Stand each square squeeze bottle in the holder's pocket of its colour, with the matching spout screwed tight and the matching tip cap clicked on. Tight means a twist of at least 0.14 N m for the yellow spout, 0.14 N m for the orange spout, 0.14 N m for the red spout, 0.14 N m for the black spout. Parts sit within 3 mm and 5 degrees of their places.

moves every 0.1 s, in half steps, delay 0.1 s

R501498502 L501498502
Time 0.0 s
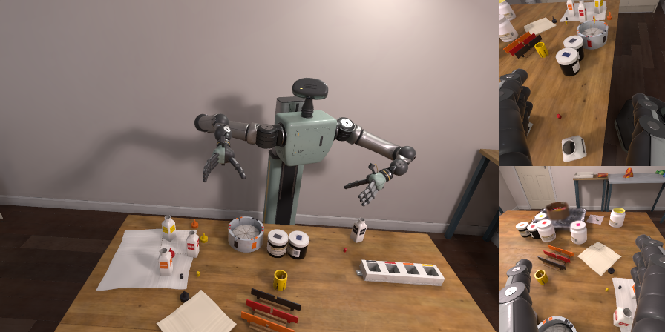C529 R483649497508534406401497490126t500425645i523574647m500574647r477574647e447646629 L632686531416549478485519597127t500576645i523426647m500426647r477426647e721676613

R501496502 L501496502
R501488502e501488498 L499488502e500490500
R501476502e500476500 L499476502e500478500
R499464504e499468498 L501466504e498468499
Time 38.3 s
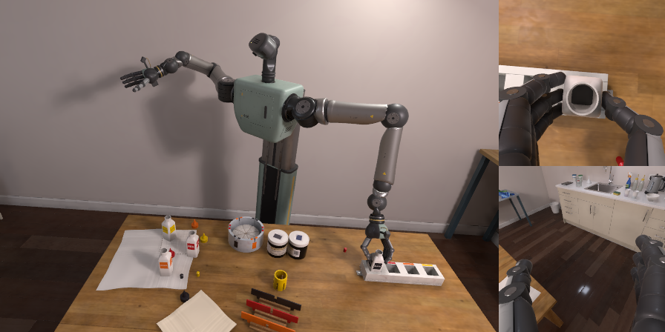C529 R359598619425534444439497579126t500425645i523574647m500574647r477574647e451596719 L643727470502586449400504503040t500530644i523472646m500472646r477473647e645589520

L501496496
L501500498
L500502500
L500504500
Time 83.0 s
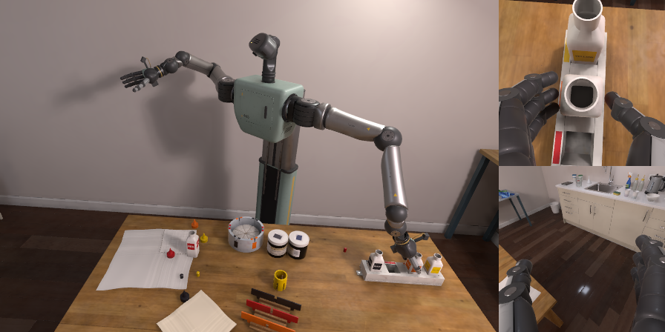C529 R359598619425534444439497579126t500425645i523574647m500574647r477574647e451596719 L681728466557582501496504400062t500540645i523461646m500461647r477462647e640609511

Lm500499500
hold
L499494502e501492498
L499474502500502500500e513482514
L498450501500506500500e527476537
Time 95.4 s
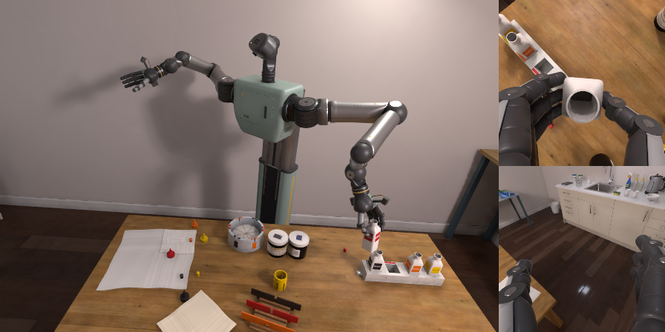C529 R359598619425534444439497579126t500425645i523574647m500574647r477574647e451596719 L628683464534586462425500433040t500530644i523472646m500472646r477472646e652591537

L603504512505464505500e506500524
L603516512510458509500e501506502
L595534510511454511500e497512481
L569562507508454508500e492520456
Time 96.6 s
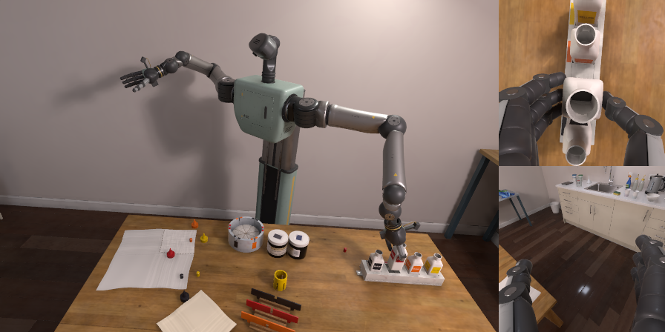C529 R359598618425534444439497579126t500425645i523574647m500574647r477574647e451596719 L662715467541591501496503400040t500530644i523472646m500472646r477472646e646600520

hold
hold
hold
L498498501
L496500501
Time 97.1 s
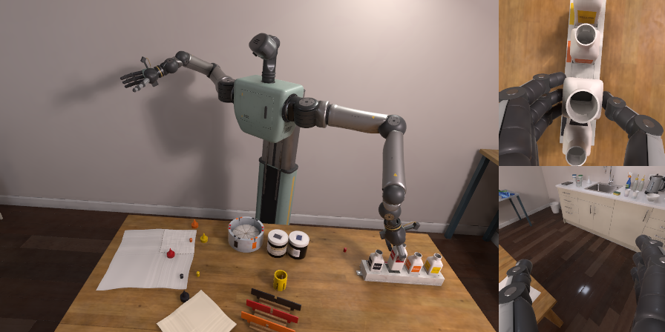C529 R359598619425534444439497579126t500425645i523574647m500574647r477574647e451596719 L662715467541591501496503400040t500530644i523472646m500472646r477472646e646600520

hold
L499498502
hold
hold
L499502502499498502500
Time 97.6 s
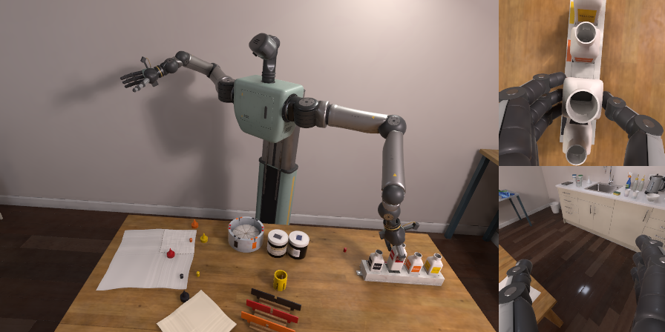C529 R359598619425534444439497579126t500425645i523574647m500574647r477574647e451596719 L661715467541591501496503400040t500530644i523472646m500472646r477472646e646600520

L501506502
L501508502501500502500
L501508504
L499506502
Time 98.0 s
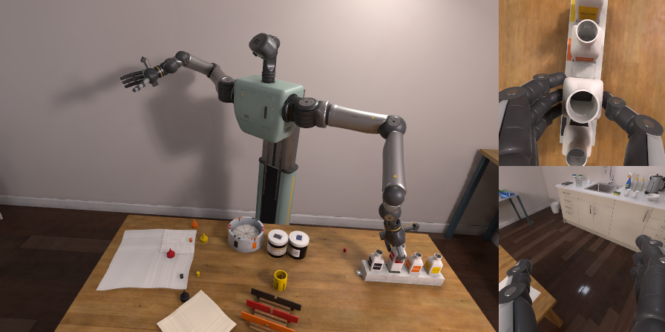C529 R359598619425534444439497579126t500425645i523574647m500574647r477574647e451596719 L662716468540592502496503400040t500530644i523472646m500472646r477472646e646601520

L499506502
L499508502
L502510501
L502510501
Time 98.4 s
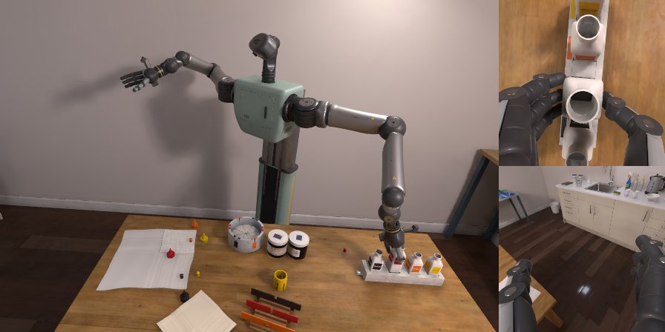C529 R359598619425534444439497579126t500425645i523574647m500574647r477574647e451596719 L662718468540592501496503400040t500530644i523472646m500472646r477472646e645601519

L499510502
L498508501
L499508502
L499510502
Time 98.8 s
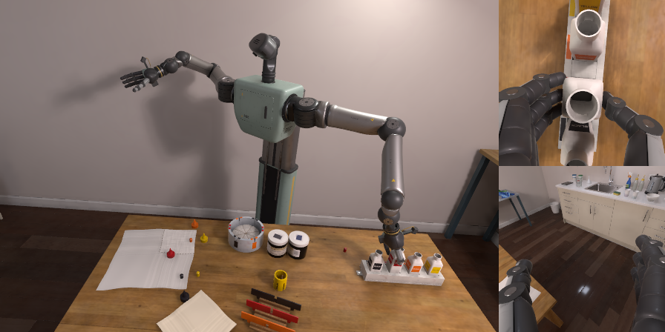C529 R359598619425534444439497579126t500425645i523574647m500574647r477574647e451596719 L662721468540592502496503400040t500530644i523472646m500472646r477472646e644602517

L499510502
L500510500
L500510500
L499510502
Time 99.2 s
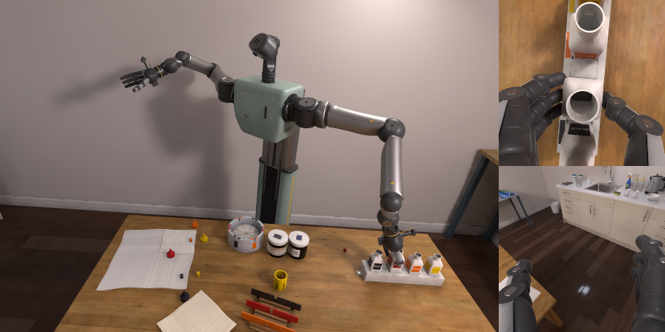C529 R359598619425534444439497579126t500425645i523574647m500574647r477574647e451596719 L662723468540592502496503400040t500530644i523472646m500472646r477472646e643602516

L499508502
L499508502
L499510502
L499510502
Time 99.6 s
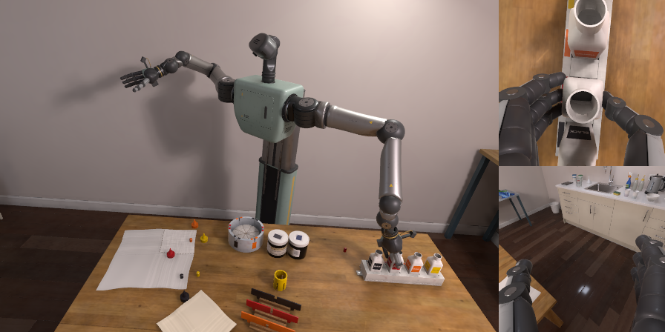C529 R359598619425534444439497579126t500425645i523574647m500574647r477574647e451596719 L662726468540592502496503400040t500530644i523472646m500472646r477472646e642603514

L500508500
L500506500
hold
hold
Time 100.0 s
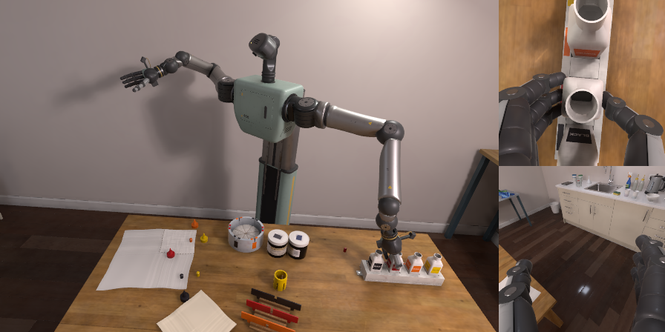C529 R359598619425534444439497579126t500425645i523574647m500574647r477574647e451596719 L662727468540592502496503400040t500529644i523472646m500472646r477472646e642604513

hold
L500500500
hold
hold
hold
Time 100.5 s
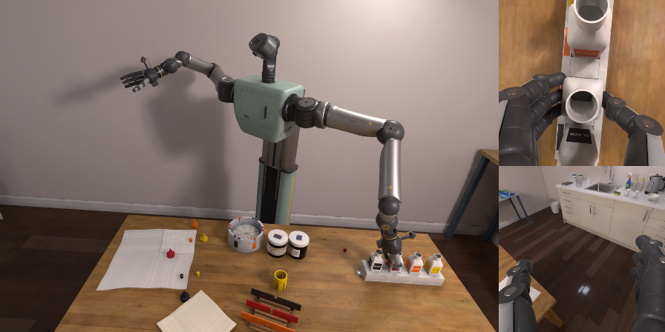C529 R359598619425534444439497579126t500425645i523574647m500574647r477574647e451596719 L662727468540592501496503400041t500530645i523472646m500472647r477472646e642604513

Lt500489498i500506499m500506499r500506499
L500502500t500497500i500502500m500502500r500502500
Lt500501500i500499500m500499500r500499500
L500504500
Lt500501500i500499500m500499500r500499500
Lr500499500
Lt500503500i500497500m500497500r500497500
Lt500503500i500496500m500496500r500497500
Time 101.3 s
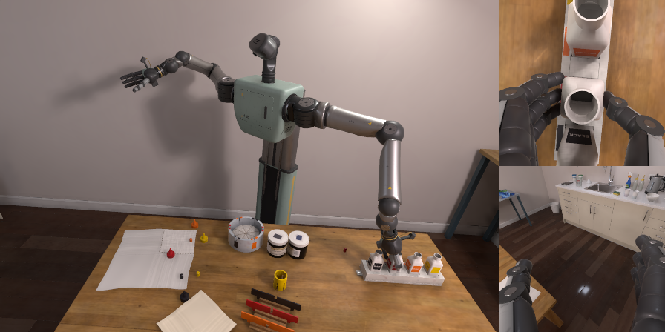C529 R359598619425534444439497579126t500425645i523574647m500574647r477574647e451596719 L662728468540592502496503400045t500532645i523470646m500470647r477470647e641604512

Li500497500m500497500
Lm500498500r500498500
hold
Lt500501500
L499490502
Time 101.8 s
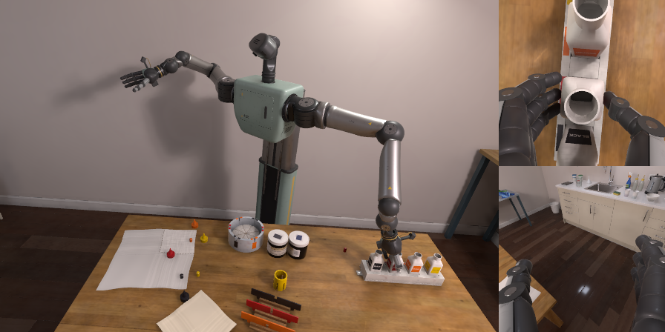C529 R359598619425534444439497579126t500425645i523574647m500574647r477574647e451596719 L662728468540592502496503400051t500535645i523467646m500467647r477467646e641604512

L499462502
L498432499499496502500
L487408494496486501500
L468402487492480500500
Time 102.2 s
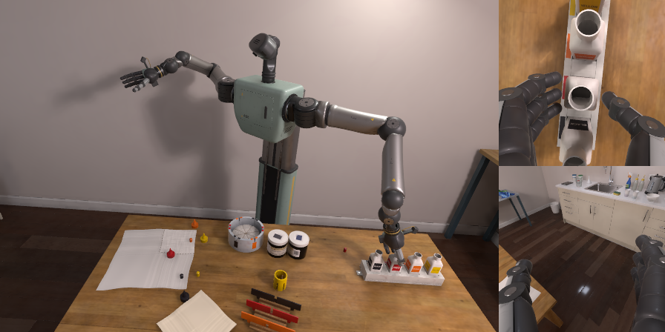C529 R359598618425534444439496579126t500425645i523574647m500574647r477574647e451596719 L661717467539592502499502400051t500535645i523467646m500466647r477467646e644601517

L438422470485478496500e503498505
L412448452477478492500e485504473
L393472443473480492500
L387490443473484494500
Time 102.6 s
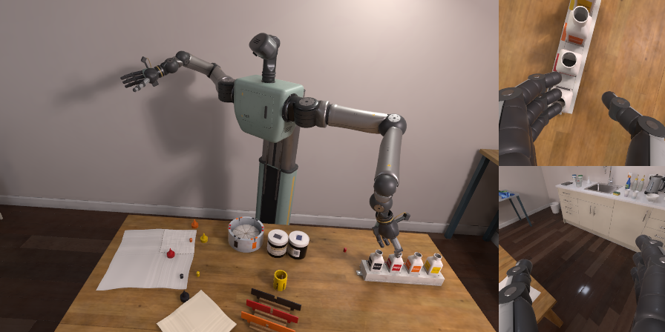C529 R359598619425534444439497579126t500425645i523574647m500574647r477574647e451596719 L646702459542591495515488402051t500535645i523467646m500466647r477467646e645599519

L384498447469486498500
L384500453468486502500
L381498458467486507500
L383498467470486512500
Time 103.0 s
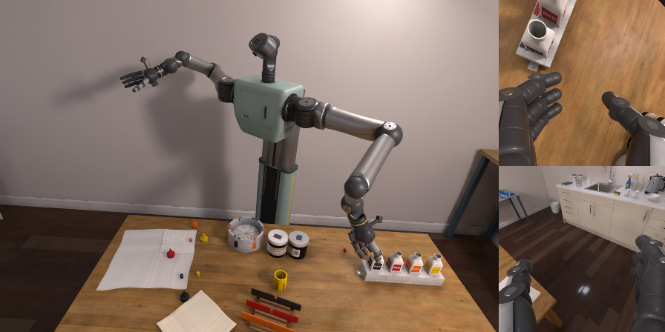C529 R359598618425534444439496579126t500425645i523574647m500574647r477574647e451596719 L620702448543588480526466410051t500535645i523467646m500466647r477467646e637603506

L381500473474488518500
L378500476479490523500
L378498482487490525500
L379498489490490526500
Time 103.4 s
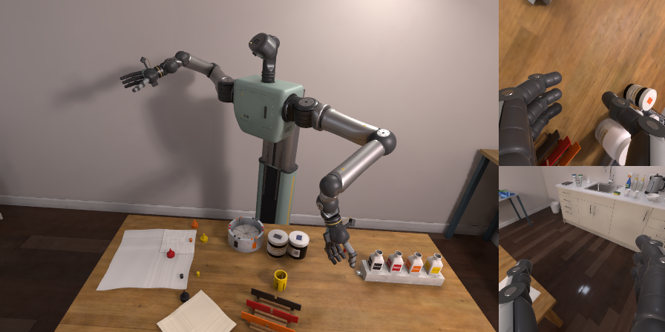C529 R359598618425534444439497579126t500425645i523574647m500574647r477574647e451596719 L593702441533589467540456420051t500535645i523467646m500466647r477467646e628607497

L379498495492490527500e458508465
L377498501496490530500e457506469
L378498507498490531500e456506471
L379500516498490529500e458506472
